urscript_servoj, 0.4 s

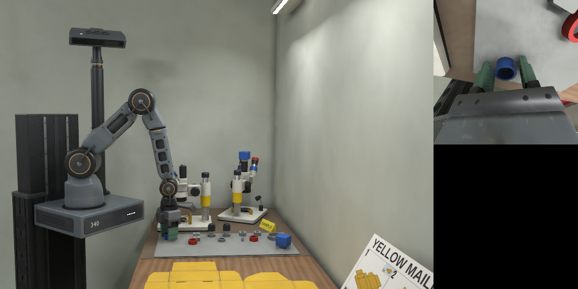R joints -40 38 132 0 11 -30, 303 203 824, 0 0 -100, 93 -36 0, 48. Torso joints 546. Base. Camera 1295 -915 1306, -56 82 -9, 82 57 1
servoj([-0.6942, 0.6582, 2.2992, 0.0085, 0.1842, -0.5180])
rq_move(124)
set_torso([0.546])
set_base([0.000, 0.000, 0.0000])

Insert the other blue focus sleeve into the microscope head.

servoj([-0.6943, 0.6576, 2.2995, 0.0084, 0.1843, -0.5140])
rq_move(254)
set_base([0.000, 0.000, -0.0005])
